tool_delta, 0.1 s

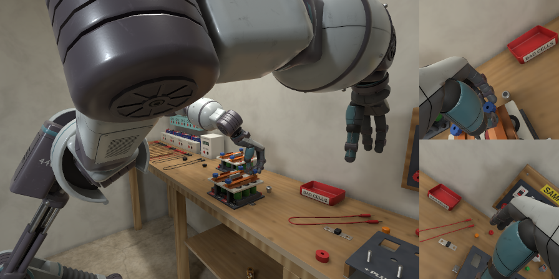R 376 152 551, 0 100 0, 78 0 62, 119, tips 21 -14 152, 30 130 154, 6 130 155. L 189 347 967, 2 100 -2, -81 1 -58, 17, tips 22 -39 153, 34 -76 154, 9 -77 154. Base. Camera 464, -1 20 98, 100 3 0

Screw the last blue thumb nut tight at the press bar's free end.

R500500500i500500500m500500500 L500500504500500500484t501492498i499505498m500504499 B500500500
